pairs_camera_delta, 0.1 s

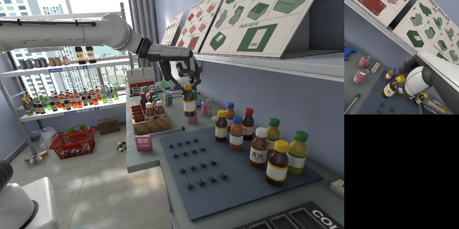R 57 -103 618, 42 80 43, 87 -49 6, 19, tips 22 45 176, 34 85 178, 9 86 177, -14 61 80, -31 59 72. Base. Camera 1219, -8 -92 -39

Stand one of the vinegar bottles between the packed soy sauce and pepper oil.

position x=-25 y=-29 z=+40 rotation rx=+0.3 ry=-1.5 rz=-0.4 grip=-15 thumb thumb_x=+1 thumb_y=+17 thumb_z=-5 index index_x=-1 index_y=-8 index_z=-2 middle middle_x=+0 middle_y=-8 middle_z=-3 ring ring_x=-1 ring_y=+0 ring_z=+0 little little_x=+1 little_y=+0 little_z=+0 | base forward=+0 left=+0 turn_left=+0.0
